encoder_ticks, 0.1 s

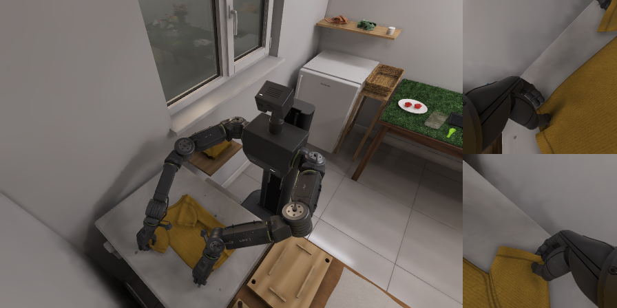R joints 97 20 -116 52 -93 47 -137, 726 -179 863, -4 0 -100, 100 -6 -4, 10, tips 14 32 102, 17 52 104, 4 56 104, -11 53 102, -24 55 91. L joints 99 20 -114 72 74 -52 60, 665 77 863, -4 0 -100, -100 6 4, 23, tips 13 -22 104, 17 -58 105, 4 -58 105, -10 -54 102, -23 -56 92. Torso joints 624. Base. Camera 791 364 1843, -52 -45 -72, -63 77 -3
3151,2278,724,2635,988,2587,485,10,14,32,102,17,52,104,4,56,104,-11,53,102,-24,55,91,3180,2270,752,2871,2894,1459,2733,23,13,-22,104,17,-58,105,4,-58,105,-10,-54,102,-23,-56,92,624,0,0,2048

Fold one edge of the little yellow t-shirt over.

3147,2273,727,2622,992,2587,476,5,14,34,101,17,50,104,4,53,104,-11,51,102,-24,52,91,3178,2267,754,2863,2897,1460,2726,10,14,-32,102,17,-53,104,4,-56,105,-10,-53,102,-23,-55,92,624,0,0,2048
